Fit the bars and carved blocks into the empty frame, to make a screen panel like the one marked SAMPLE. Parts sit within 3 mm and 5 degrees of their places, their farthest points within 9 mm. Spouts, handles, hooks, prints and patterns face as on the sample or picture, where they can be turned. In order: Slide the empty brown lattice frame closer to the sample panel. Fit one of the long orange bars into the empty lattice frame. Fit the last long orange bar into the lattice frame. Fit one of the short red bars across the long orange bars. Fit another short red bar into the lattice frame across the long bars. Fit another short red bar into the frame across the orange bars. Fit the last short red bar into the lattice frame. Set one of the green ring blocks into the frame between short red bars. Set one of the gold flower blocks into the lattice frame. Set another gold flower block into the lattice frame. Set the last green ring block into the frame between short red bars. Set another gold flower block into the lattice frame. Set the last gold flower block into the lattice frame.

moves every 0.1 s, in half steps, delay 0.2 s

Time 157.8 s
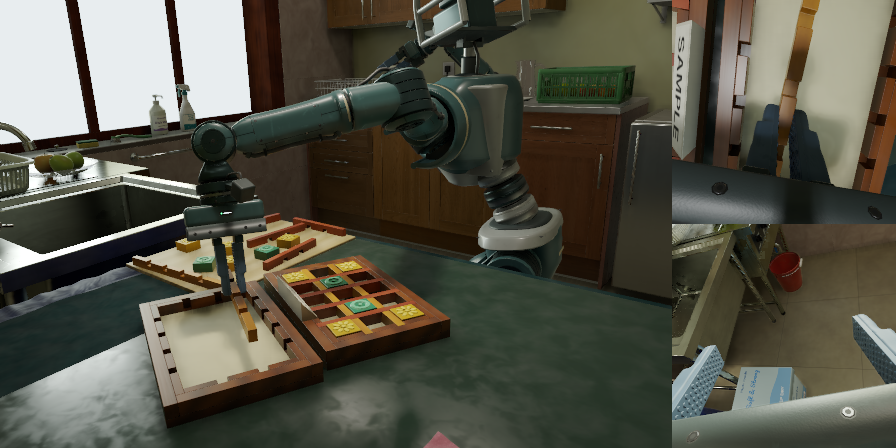C518 R539513697419551530540511591110e635535704 L459583424510596473407500464011e523519463

hold
hold
hold
hold
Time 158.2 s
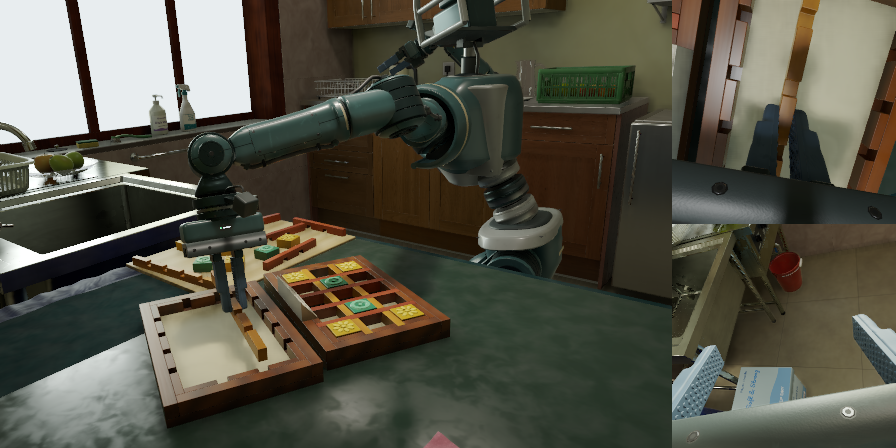C518 R539513697419551530541511591110e635535704 L459586420512596473409500459011e521521463

hold
L500504500
L500510500
L500512500
L500512500499500498500
L500510500
